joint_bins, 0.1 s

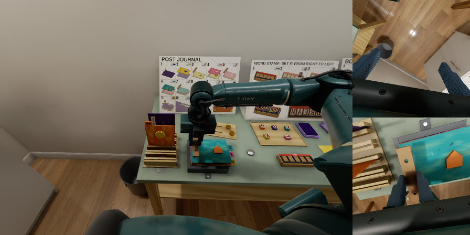R joints 83 56 -94 116 -99 83 85, 403 -226 108, 2 -1 -100, -40 -92 0, 21. L joints 0 124 27 112 -48 98 -146, 321 329 415, 0 0 -100, 0 100 0, 110. Torso joints 408. Base. Head -22 42. Camera 107 -31 542, 69 -28 -67, -37 -93 0

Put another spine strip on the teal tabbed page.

128 128 128 128 128 128 128 0 128 128 128 128 128 128 128 255 128 128 128 128 128 128
